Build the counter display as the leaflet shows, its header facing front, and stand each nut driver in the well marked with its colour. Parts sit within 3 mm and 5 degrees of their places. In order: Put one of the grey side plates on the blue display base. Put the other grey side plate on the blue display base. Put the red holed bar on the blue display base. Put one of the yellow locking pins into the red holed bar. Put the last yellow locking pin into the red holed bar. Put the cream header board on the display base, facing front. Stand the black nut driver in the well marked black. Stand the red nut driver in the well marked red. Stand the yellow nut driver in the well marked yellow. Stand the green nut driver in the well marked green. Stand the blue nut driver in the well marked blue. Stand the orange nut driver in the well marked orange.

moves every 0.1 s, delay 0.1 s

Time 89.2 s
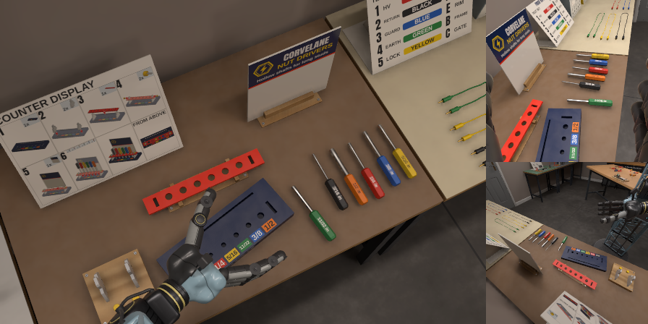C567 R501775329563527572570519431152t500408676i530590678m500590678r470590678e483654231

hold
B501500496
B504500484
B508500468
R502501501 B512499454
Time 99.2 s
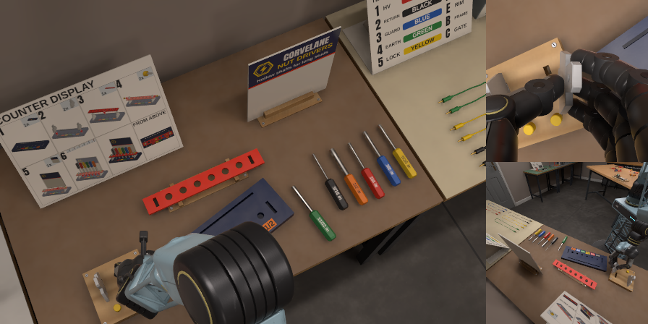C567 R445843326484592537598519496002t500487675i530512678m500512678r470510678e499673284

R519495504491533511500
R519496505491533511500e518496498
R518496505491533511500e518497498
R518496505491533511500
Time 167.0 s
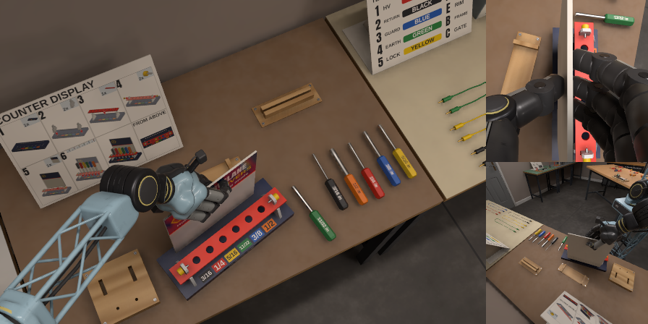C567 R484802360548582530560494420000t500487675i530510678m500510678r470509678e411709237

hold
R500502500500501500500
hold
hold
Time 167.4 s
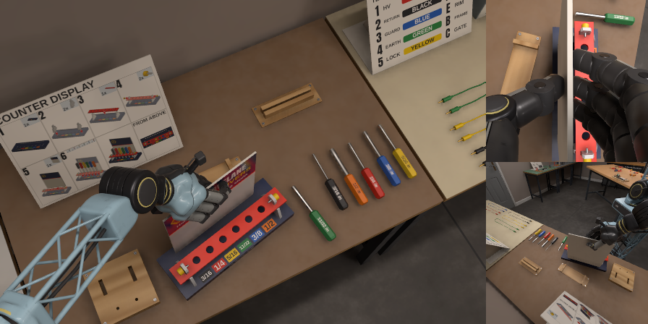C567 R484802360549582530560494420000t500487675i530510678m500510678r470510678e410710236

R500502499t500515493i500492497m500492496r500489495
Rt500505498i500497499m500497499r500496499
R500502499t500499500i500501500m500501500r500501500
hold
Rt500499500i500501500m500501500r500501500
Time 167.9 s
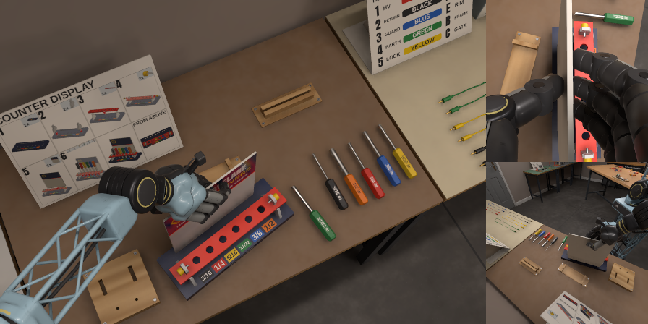C567 R484802360549582530560494420002t500486675i530511678m500511678r470511679e410710236

Ri500501500m500501500
Rt500497500i500503500m500503500r500503500
Rt500496500i500503500m500503500r500504500
hold
Rt500498500i500503500m500503500r500503500
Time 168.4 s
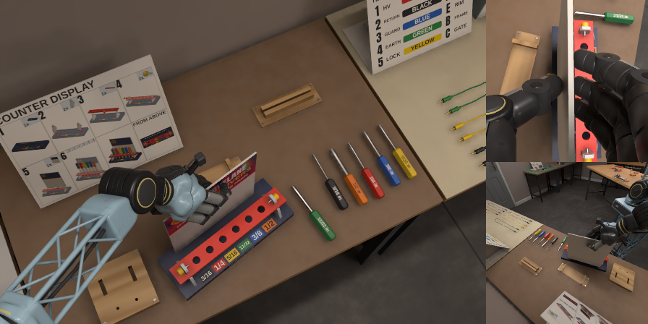C567 R484802360549582530560494420007t500483675i530514678m500514678r470514678e410710236

hold
hold
Rt500498500i500502500m500502500r500502499
Rt500495500i500506500m500505500r500505499
Rt500492501i500508500m500508500r500508500
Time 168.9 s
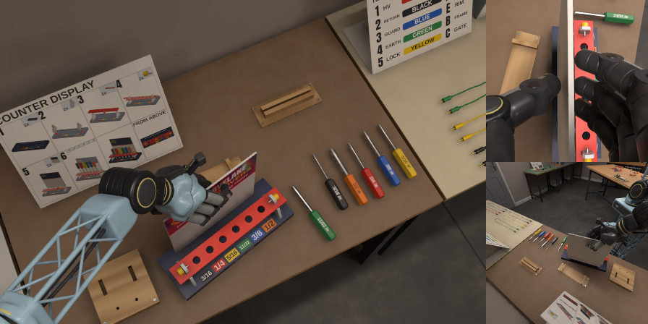C567 R484802360549582530560494420012t500481675i530517678m500517678r470517678e410710236

hold
Rt500496500
hold
hold
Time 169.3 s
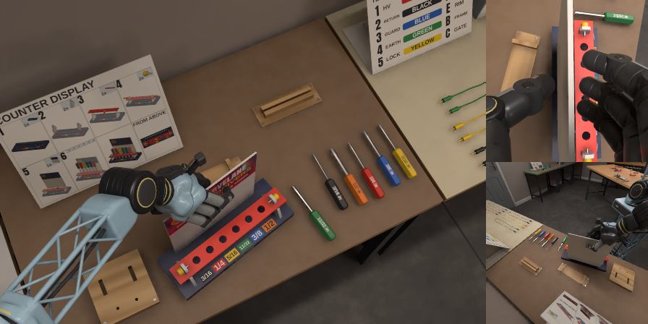C567 R484802360549582530560494420027t500474676i530524678m500524678r470524678e410710236

hold
R500491500t500498500i500502500m500502500r500502500
R500480500t500495500i500505500m500505500r500505500e506489495
R501467500t500494500i500505500m500505500r500505500
R502460500500501501500i500504500r500504500
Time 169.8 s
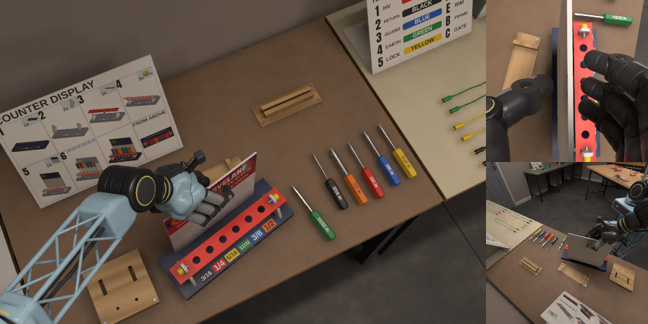C567 R484799360549582530560494420031t500472676i530526678m500526678r470526678e411708235

R504460501501507504500
R509465503503515509500t500499500
R521477508505524514500
R533489512505529517500
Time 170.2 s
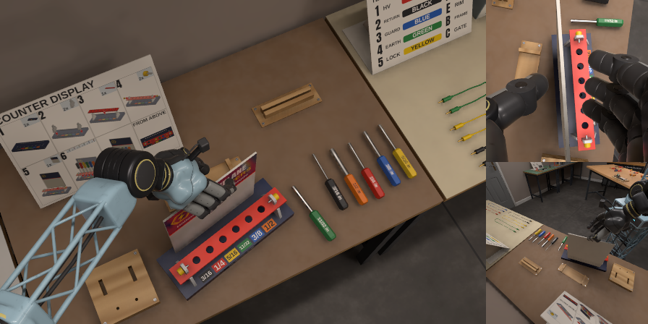C567 R485783360546584527552499414039t500468676i530530678m500530678r470530678e415702235

R545501515505531518500
R552508517506531518500e527499556
R556515516505529516500e528504557
R555521516505527514500
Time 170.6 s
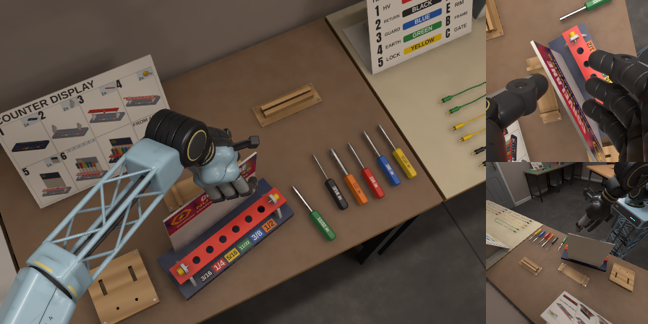C567 R501782366534593516510514401039t500468676i530530678m500530678r470530678e424700254

R554526515504526513500
R554529514503525512500
R553534513503523511500
R552538513503522509500
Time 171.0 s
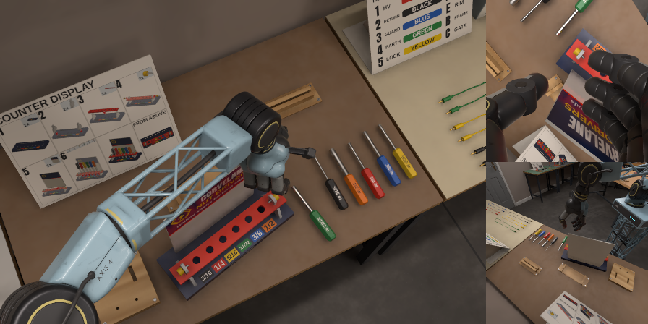C567 R523792372521597511470517406039t500468676i530530678m500530678r470530678e437703277

R550541511502522509500
R548544510501521508500
R545547509501520507500
R542550507500520506500
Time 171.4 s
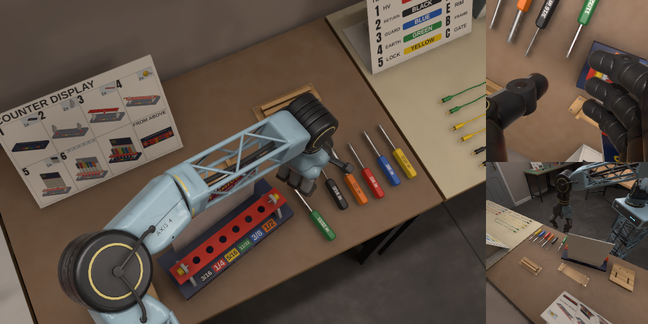C567 R544809378511599507440512421039t500468676i530530678m500530678r470530678e453711297

R539552506499519506500
R537555506499518505500
R531553504499517504500e531538529
R524549502498515503500
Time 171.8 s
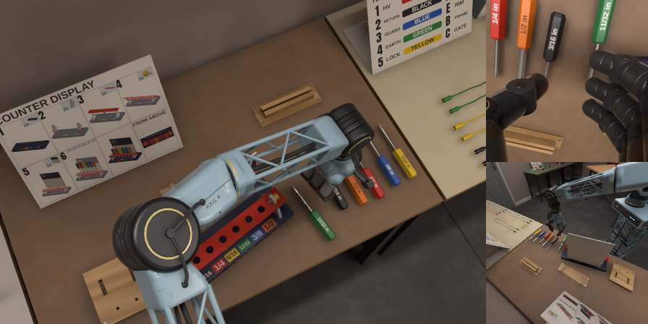C567 R560830381504600503420505440039t500468676i530530678m500530678r470530678e469724313

R516541501498511502500
R509533501499507502500
R503520500500504501500
hold
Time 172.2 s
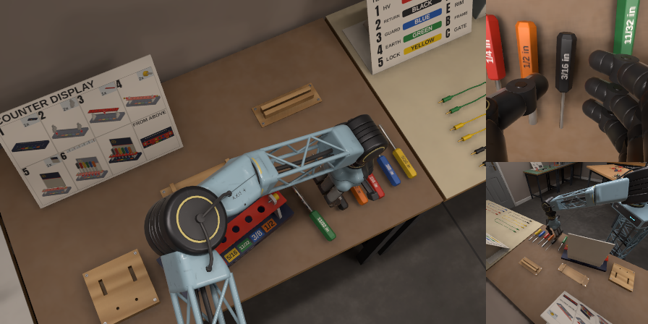C567 R567848381500600500411500455039t500468676i530530678m500530678r470530678e477737321

hold
hold
R501513499500499500500i500499500m500499500r500499500
R501526498t500501500
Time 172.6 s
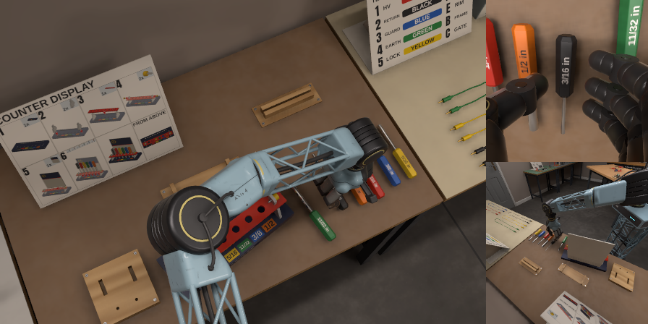C567 R567850381500600500410500456039t500468676i530530678m500530678r470530678e478738321

R501532498500499500500t500506498i500497499m500497499r500496499
R500526500t500501500i500499500m500499500r500499500
R499519500t500505499i500497499m500497499r500497499
R500512500t500499501i500500501m500500501r500500501
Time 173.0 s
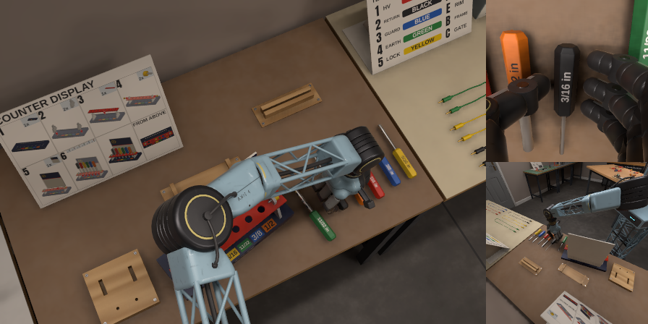C567 R568861381500600500411500455034t500470675i530528678m500528678r470528678e479744323

R500506500t500502500i500499500m500499500r500498500
Rt500499501i500500501m500501501r500501501
Rt500499501r500501500
Rt500498501
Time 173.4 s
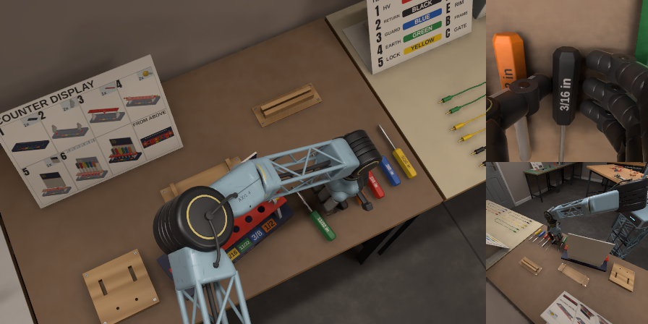C567 R568863381500600500411500455033t500471675i530528678m500527678r470527678e480745324

Rt500500501i500498500m500498500r500498500
Rt500504500i500495500m500495500r500495500
Ri500494500
R500502499t500505500i500495500m500495500r500495500
Rt500505500i500495500m500495500r500495500
